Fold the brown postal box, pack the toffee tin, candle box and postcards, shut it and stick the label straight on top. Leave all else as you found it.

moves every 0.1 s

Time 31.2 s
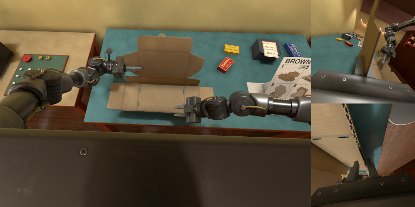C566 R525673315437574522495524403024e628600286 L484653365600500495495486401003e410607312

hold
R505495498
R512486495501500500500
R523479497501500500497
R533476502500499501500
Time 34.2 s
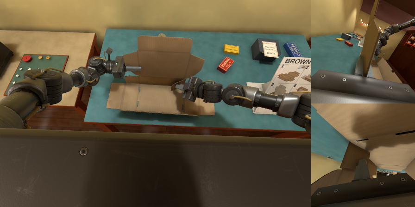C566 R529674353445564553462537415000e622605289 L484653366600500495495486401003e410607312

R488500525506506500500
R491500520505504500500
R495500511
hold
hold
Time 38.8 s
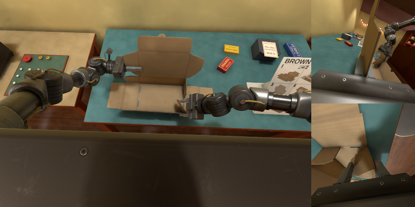C566 R534675321451583527495528404058e628598288 L484653366600500495495486401003e410607312

R528500501e519487489
R520500500
hold
R502499500
hold
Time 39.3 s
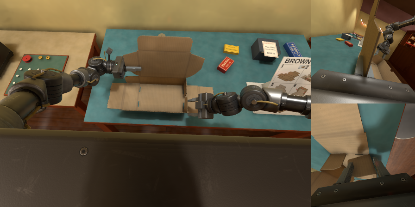C566 R543675321451583527495527404058e634594285 L484653366600500495495486401003e410607312

R500500500
hold
R501500500500499500497
R503495499503493495497
R506490499506486489500
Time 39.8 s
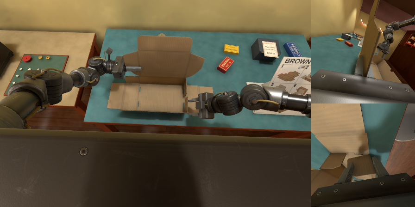C566 R544674321453585526502530405055e634593285 L484653366600500495495486401003e410607312

R508484500509479483497
R508482501511474479494
R505481503513471476500
R501482506513471476500
R496484508513470475500e461482548
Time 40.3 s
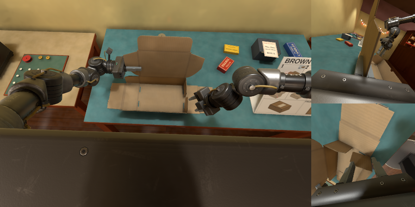C566 R546665322474593527554537425049e627585299 L484653366600500495495486401003e410607312

R494487510513470475497e452482549
R491490512513470475500e444485547
R489495512513470475500e435479548
R489499511512472477500e429472544
R491503511512474478495e426470538
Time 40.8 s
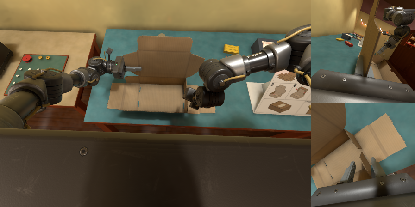C566 R542662328495591540594518470041e600575322 L484653366600500495495486401003e410607312

R494513511510479482500e443488521
R496524511508483485494e464509507
R498533512505488490500e488521496
R500535515503493494496e505524491
R501531515e512520490
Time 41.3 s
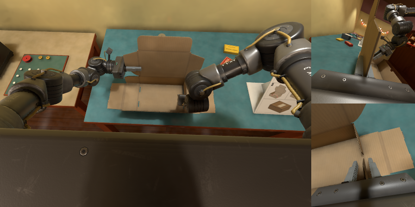C566 R540676334503587550600500494031e585578326 L484653366600500495495486401003e410607312

R501524512500499500495
R500517510
R500512509500500500497e507509495
R500507510500500500500e506505497
R501505513501500501497
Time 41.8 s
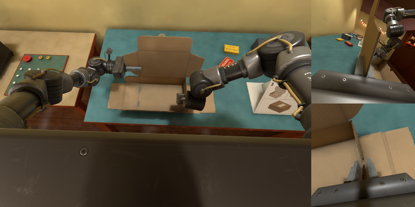C566 R540682340503587549600500495020e589583323 L484653366600500495495486401003e410607313

R501505516
R501505515
R501505510
R501503504502500500480
hold
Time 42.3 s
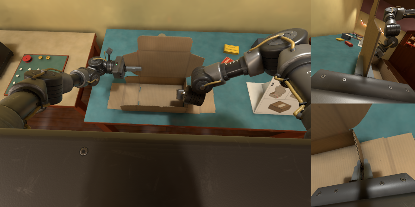C566 R541682344503587548600500495003e590581324 L484653366600500495495486401003e410607312

hold
R501503500
hold
hold
L500500500500500500532
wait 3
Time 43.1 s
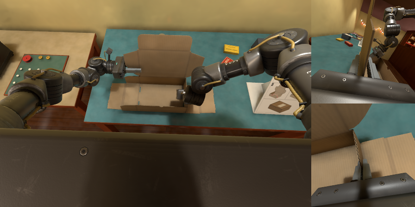C566 R541682345502587548600500495002e590581324 L484653366600500495495486401030e410607312

hold
hold
L495500501
L483500501
L468501502
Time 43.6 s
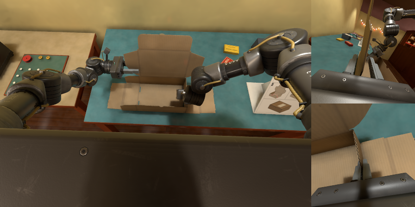C566 R541682344503588548600500495002e589581324 L479653366600500495495486401035e409607312

L455501503
L451503504496499502495
L457507506489497506500
L468511507481494511487
L478513509473491515500
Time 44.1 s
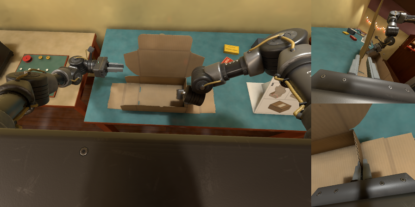C566 R541682344503587548600500495002e590581324 L459656368600509500503468405022e401605310

L482515509468490517491
L485517509467489518500
L485518509467489519495
L485517509467490519500
L488517508467490519495
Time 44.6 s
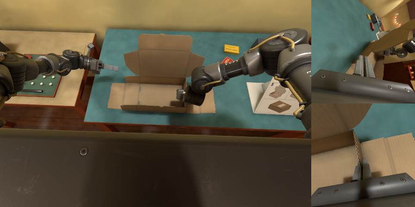C566 R541682345503587548600500495002e590581324 L451664373591541503534428440000e391590315

L493518507468490518500
L498519505467489519500
L503520502467490519500
L513518499471491516500
L527515496480494512500
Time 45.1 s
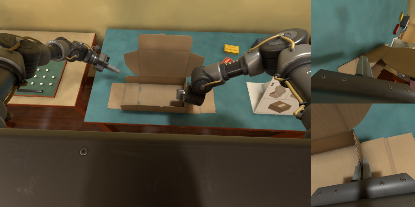C566 R541682344503588548600500495002e589581324 L453674374576564489563423490000e402584324

L534512491489496507500
L534508483498496503500
L524505474504494501500
L513501466508492500500
L510499461510489499500
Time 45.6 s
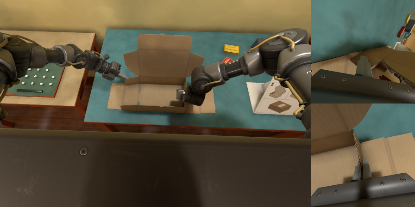C566 R541682344502587548600500495002e589581324 L465677362574568497568426496000e398582323

L517499460513487498500
L530498466514485498500e474512478
L541499476515484499500e493520485
L547499489514484499500e509526492
L546500503513485499500e521530496
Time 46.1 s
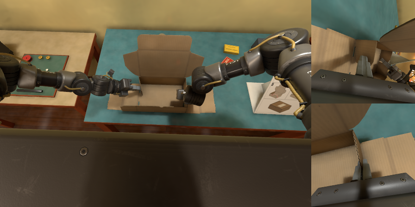C566 R541682344502587548600500495002e590581324 L482676350571563532567426497000e387588314

L539500515512487499500
L530500522510490499500
L521501524507492499500
L515500524506493499500
L511501519504495500500
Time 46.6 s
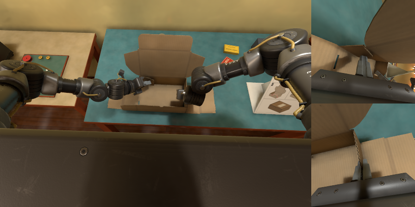C566 R541682344503587548600500494002e589581324 L494676360565556551567426497000e398598314

L506500512
L502499506501499500500
hold
L498496500500501501500
L495486494498502503500
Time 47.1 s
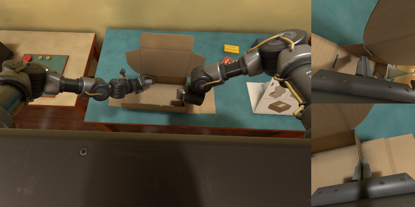C566 R541682345504587548600500493002e589581324 L494675361564557552567426497000e400599314

L490476486496504505500
L487467479493506506500e477462511
L482469472492507507500e475459509
L476477464491507508500e473463503
L470489456491507509500e473472496
